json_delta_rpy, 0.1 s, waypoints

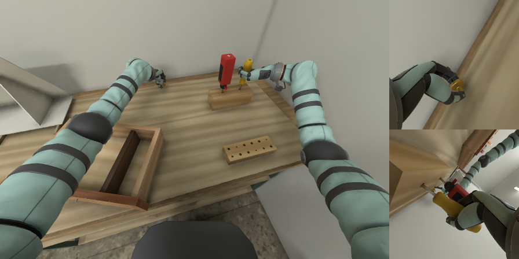R 710 -197 165, 85 50 -16, -50 86 0, 0, tips 13 33 103, 17 47 105, 4 41 103. L 793 171 40, 21 -4 -98, -96 19 -22, 21, tips 13 -23 104, 20 -56 105, 6 -56 105. Base. Head 0 42. Camera 176 -1 464, 60 0 -80, 0 -100 0

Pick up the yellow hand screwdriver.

{"right": {"position": {"x": 0.6, "y": 0.3, "z": 17.1}, "rotation": {"roll": -0.3, "pitch": 0.3, "yaw": 0.0}, "thumb": {"thumb_x": 2.3, "thumb_y": 15.2, "thumb_z": -5.7}, "index": {"index_x": -0.5, "index_y": -11.7, "index_z": -4.3}, "middle": {"middle_x": 0.0, "middle_y": -0.5, "middle_z": -0.3}}, "left": {"position": {"x": -5.4, "y": 0.5, "z": 16.1}, "rotation": {"roll": 0.2, "pitch": -0.1, "yaw": -0.4}, "grip": 0.08, "thumb": {"thumb_x": 0.9, "thumb_y": -16.4, "thumb_z": -5.2}, "index": {"index_x": -1.2, "index_y": 8.7, "index_z": -2.3}, "middle": {"middle_x": -0.6, "middle_y": 9.1, "middle_z": -3.4}}, "base": {"forward": 0.3, "left": 0.0, "turn_left": -0.1}, "head": {"pan": 0.2, "tilt": 0.0}}
